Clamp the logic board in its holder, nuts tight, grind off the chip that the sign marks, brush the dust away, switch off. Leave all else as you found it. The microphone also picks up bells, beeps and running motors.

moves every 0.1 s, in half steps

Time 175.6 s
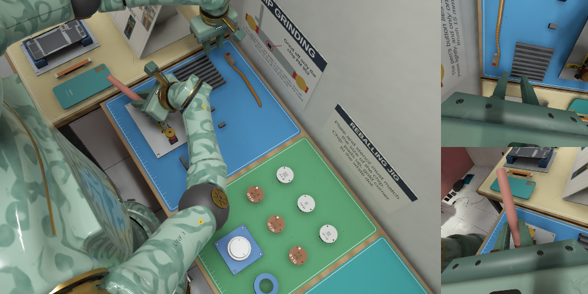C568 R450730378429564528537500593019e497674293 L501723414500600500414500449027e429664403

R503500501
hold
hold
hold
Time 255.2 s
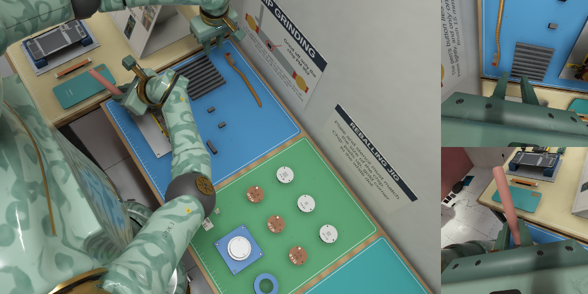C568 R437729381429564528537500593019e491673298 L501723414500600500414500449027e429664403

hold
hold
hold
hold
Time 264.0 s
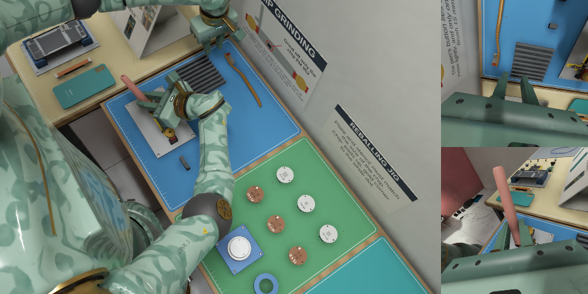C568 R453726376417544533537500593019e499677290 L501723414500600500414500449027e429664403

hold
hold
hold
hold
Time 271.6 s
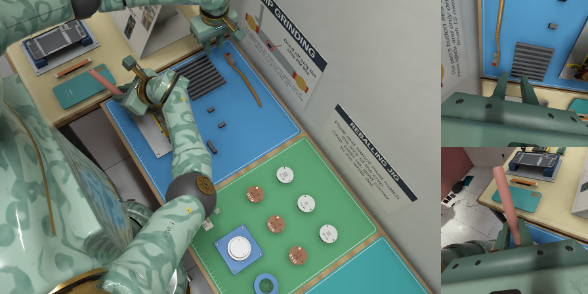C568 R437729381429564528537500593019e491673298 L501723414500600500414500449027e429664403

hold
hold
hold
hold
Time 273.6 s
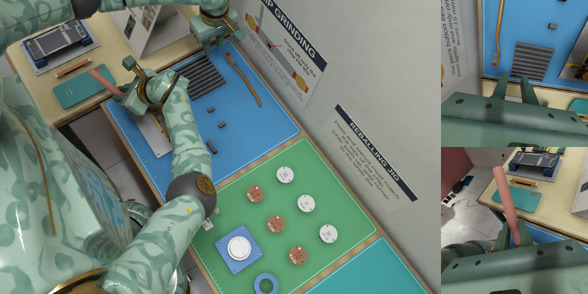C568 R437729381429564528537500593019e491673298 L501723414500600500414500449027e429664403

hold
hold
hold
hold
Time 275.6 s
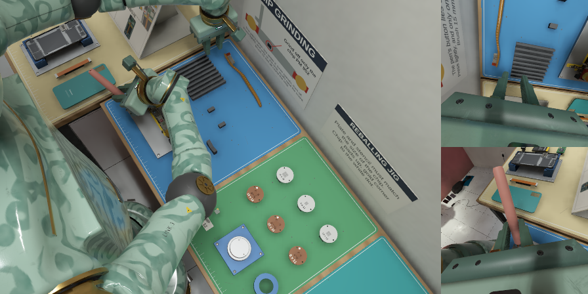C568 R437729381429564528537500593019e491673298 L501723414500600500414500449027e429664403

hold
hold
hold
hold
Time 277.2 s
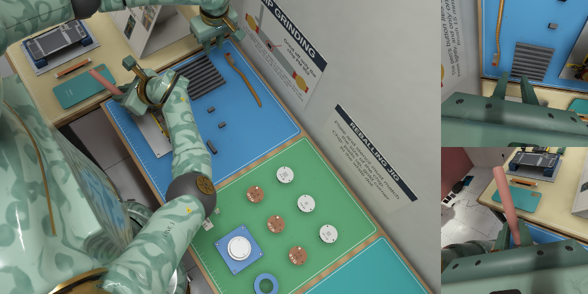C568 R437729381429564528537500593019e491673298 L501723414500600500414500449027e429664403

hold
hold
hold
hold
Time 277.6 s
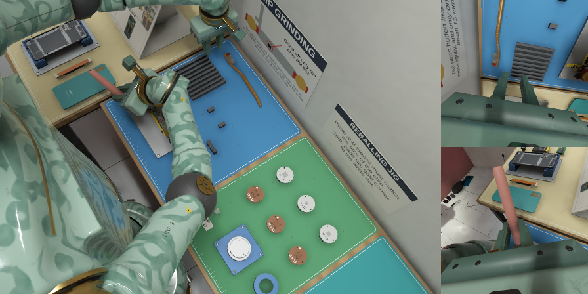C568 R437729381429564528537500593019e491673298 L501723414500600500414500449027e429664403

hold
hold
hold
hold
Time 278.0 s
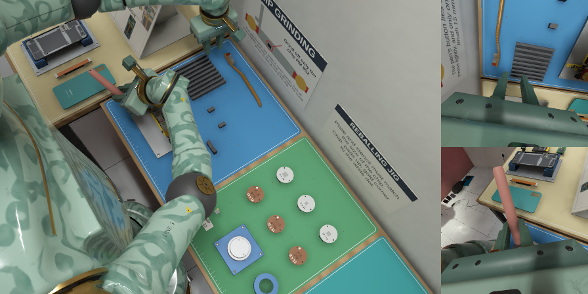C568 R437729381429564528537500593019e491673298 L501723414500600500414500449027e429664403

hold
hold
hold
hold
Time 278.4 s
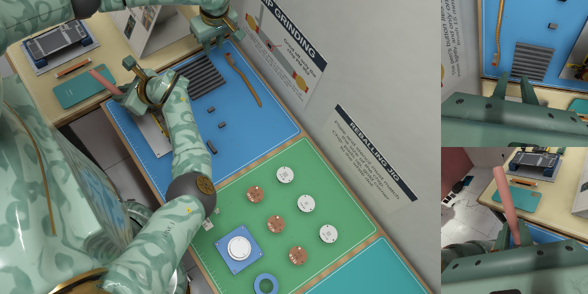C568 R437729381429564528537500593019e491673298 L501723414500600500414500449027e429664403

hold
hold
hold
hold
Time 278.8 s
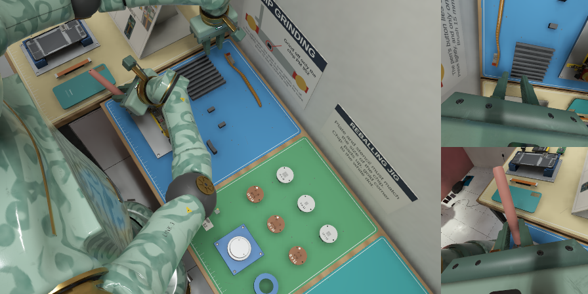C568 R437729381429564528537500593019e491673298 L501723414500600500414500449027e429664403

hold
hold
hold
hold
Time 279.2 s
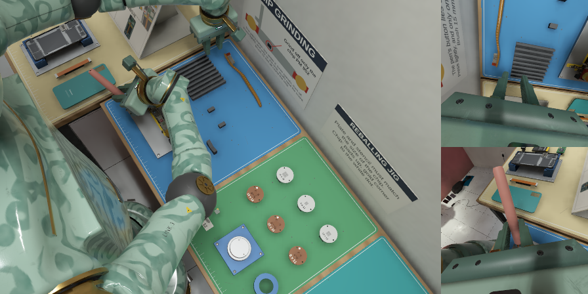C568 R437729381429564528537500593019e491673298 L501723414500600500414500449027e429664403

hold
hold
hold
hold
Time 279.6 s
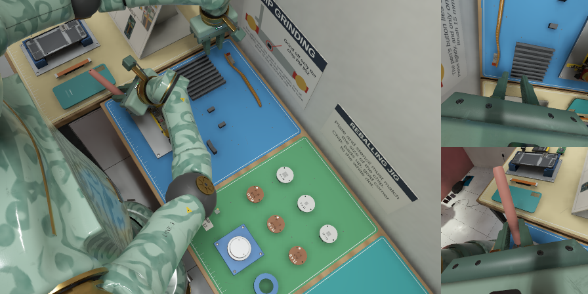C568 R437729381429564528537500593019e491673298 L501723414500600500414500449027e429664403

hold
hold
hold
hold
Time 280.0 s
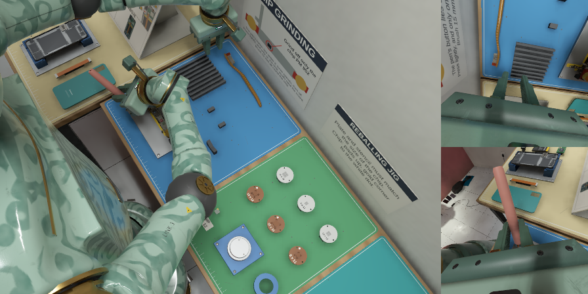C568 R437729381429564528537500593019e491673298 L501723414500600500414500449027e429664403

hold
hold
hold
hold
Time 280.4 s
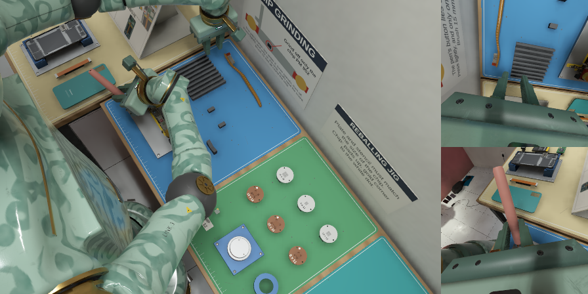C568 R437729381429564528537500593019e491673298 L501723414500600500414500449027e429664403

hold
hold
hold
hold
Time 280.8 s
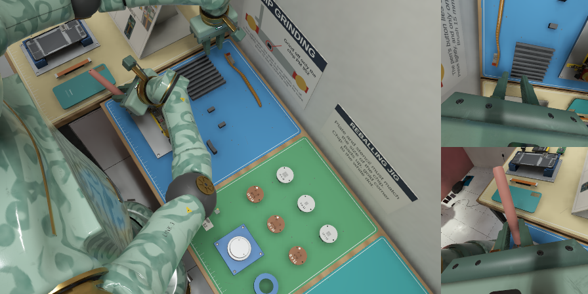C568 R437729381429564528537500593019e491673298 L501723414500600500414500449027e429664403

hold
hold
hold
hold
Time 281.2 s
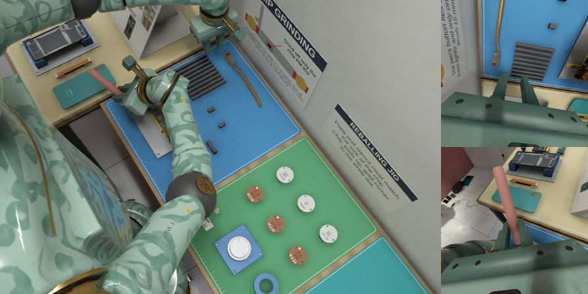C568 R437729381429564528537500593019e491673298 L501723414500600500414500449027e429664403

hold
hold
hold
hold
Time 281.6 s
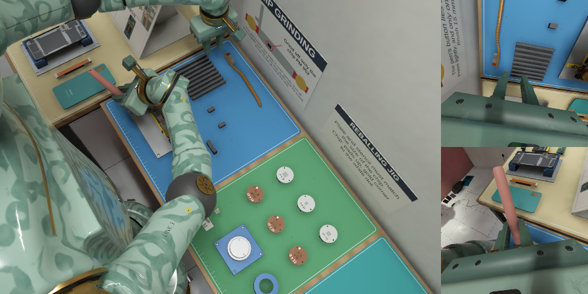C568 R437729381429564528537500593019e491673298 L501723414500600500414500449027e429664403

hold
hold
hold
hold
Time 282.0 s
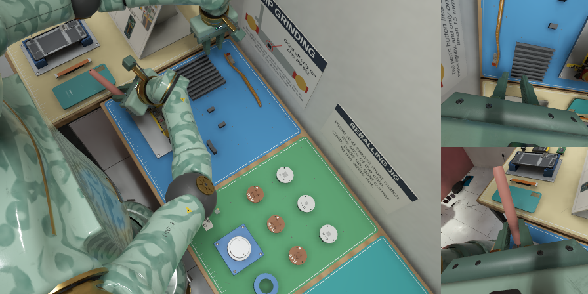C568 R437729381429564528537500593019e491673298 L501723414500600500414500449027e429664403

hold
hold
hold
hold
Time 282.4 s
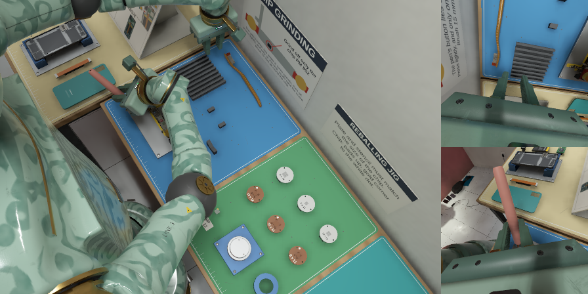C568 R437729381429564528537500593019e491673298 L501723414500600500414500449027e429664403

hold
hold
hold
hold
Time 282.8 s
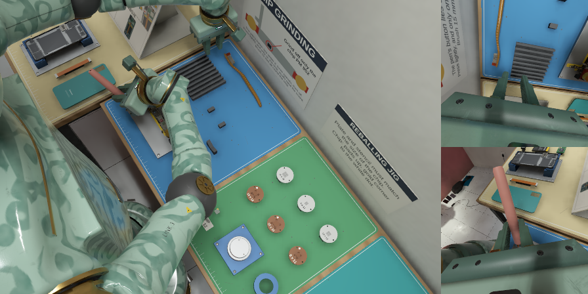C568 R437729381429564528537500593019e491673298 L501723414500600500414500449027e429664403

hold
hold
hold
hold
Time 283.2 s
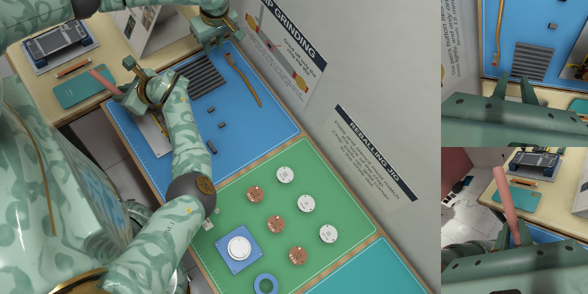C568 R437729381429564528537500593019e491673298 L501723414500600500414500449027e429664403

hold
hold
hold
hold
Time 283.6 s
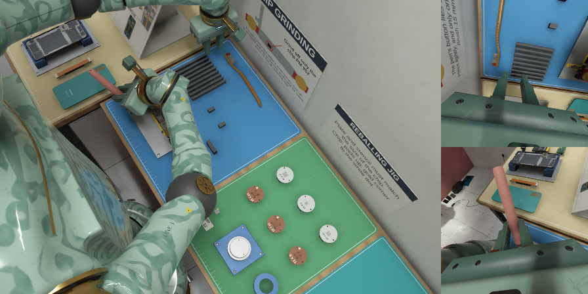C568 R437729381429564528537500593019e491673298 L501723414500600500414500449027e429664403

hold
hold
hold
hold
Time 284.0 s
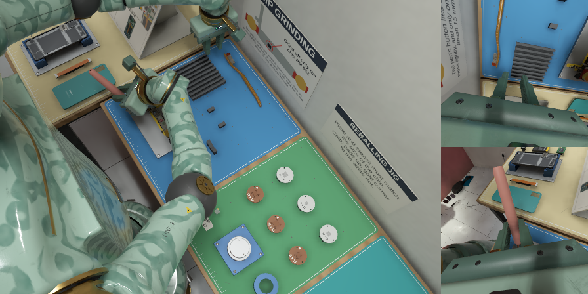C568 R437729381429564528537500593019e491673298 L501723414500600500414500449027e429664403

hold
hold
hold
hold
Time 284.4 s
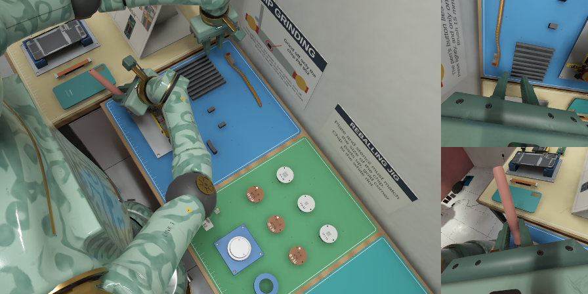C568 R437729381429564528537500593019e491673298 L501723414500600500414500449027e429664403

hold
hold
hold
hold
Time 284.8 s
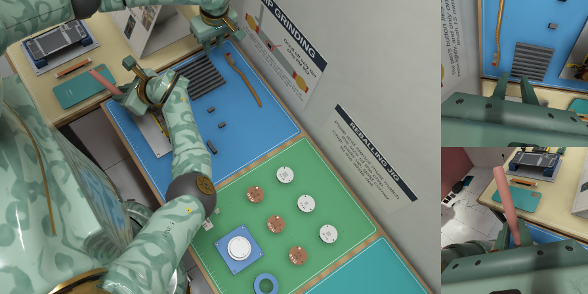C568 R437729381429564528537500593019e491673298 L501723414500600500414500449027e429664403

R501466497 L524508486501502497497
R508438493500496496500 L552516471503502494500
R538438474503482480500 L575522458507502492500
R572456453504466466500 L585526455506504490500
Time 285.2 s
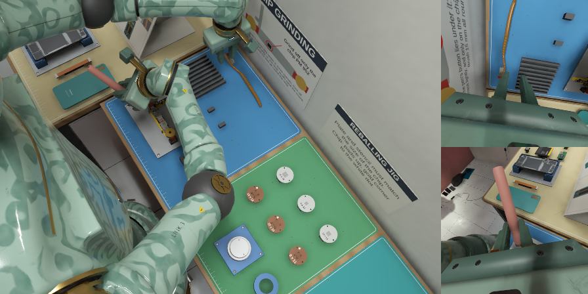C568 R442720378433570524529495595019e499669297 L513727408504600502413505451024e437665398

R595474440503458455500 L581532457506504490500
R605486437502454451500 L569538464507504492500
R607492436503452448500 L543540478
R609492437503452448500 L519536494503500496500
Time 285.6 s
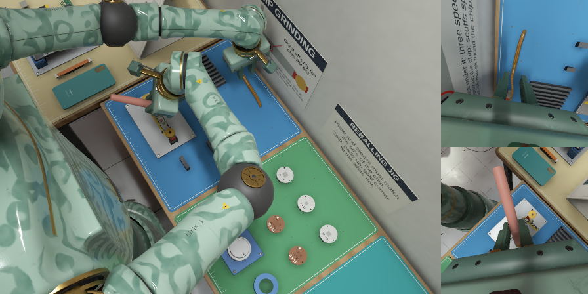C568 R463717365457590508494488599019e514653296 L524735402508600505412510453024e450664387

R609492437503452448500 L504524503
R610490439503452448500
R605488442504454450500 L500500500
R599488447504458454500
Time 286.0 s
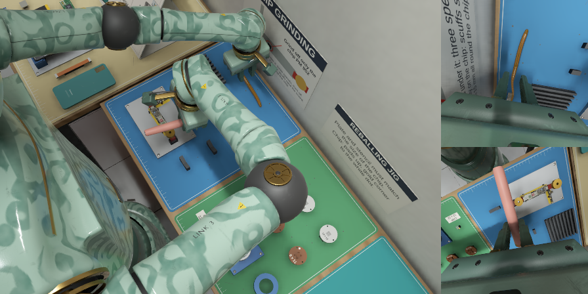C568 R485715353489599503459493591019e523638292 L525737402509599505413510453024e451665385

R578490459502466462500
R555492472501476472500
R528496484
R510498494500496496500
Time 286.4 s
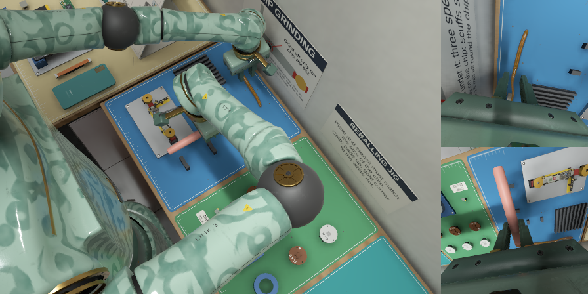C568 R495714348505600503446500584019e527630289 L525737402509599505413511453024e451665385

hold
hold
hold
hold
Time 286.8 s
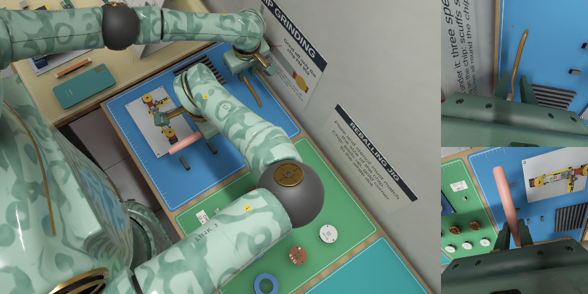C568 R496714348505600503445500584019e527630289 L525737402509599505413511453024e451665385

hold
hold
hold
hold
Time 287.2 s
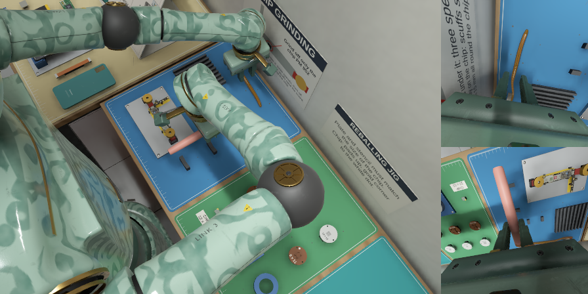C568 R496714348505600503445500584019e527630289 L525737402509599505413511453024e451665385

hold
hold
hold
hold
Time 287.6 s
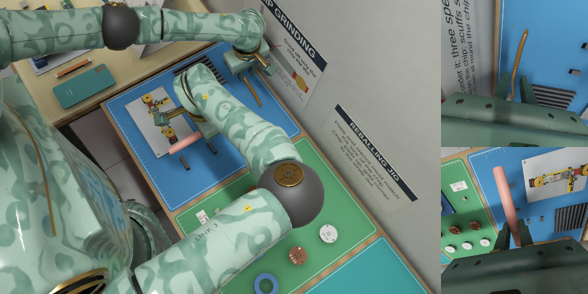C568 R496714348505600503445500584019e527630289 L525737402509599505413511453024e451665385

hold
hold
hold
hold
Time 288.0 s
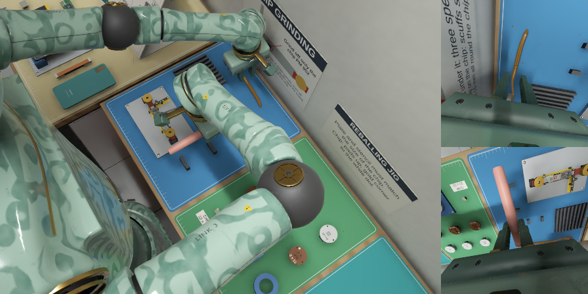C568 R496714348505600503445500584019e527630289 L525737402509599505413511453024e451665385

hold
hold
hold
hold
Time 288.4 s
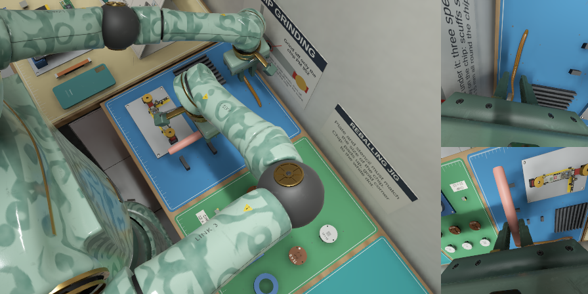C568 R496714348505600503445500584019e527630289 L525737402509599505413511453024e451665385

hold
hold
L500514500500500500495
L501528502
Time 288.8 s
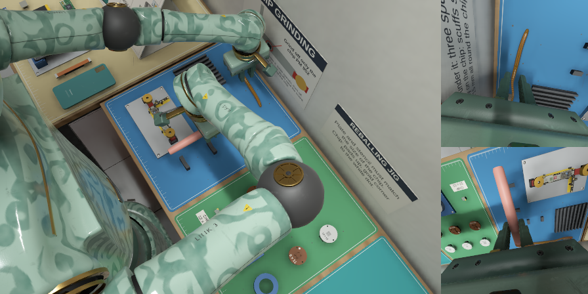C568 R496714348505600503445500584019e527630289 L525739402509599505413510452019e451665384

L503530501
L504524503500502500500
L503514501
hold
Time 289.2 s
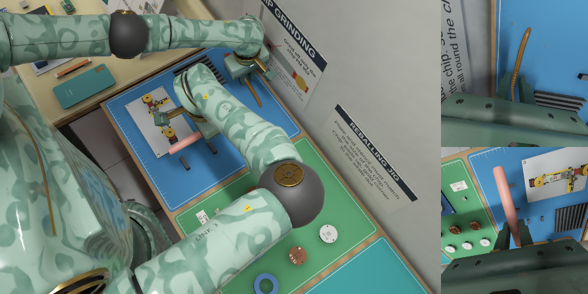C568 R496714348505600503445500584019e527630289 L525744403509599505412510453019e456663379

hold
hold
hold
hold
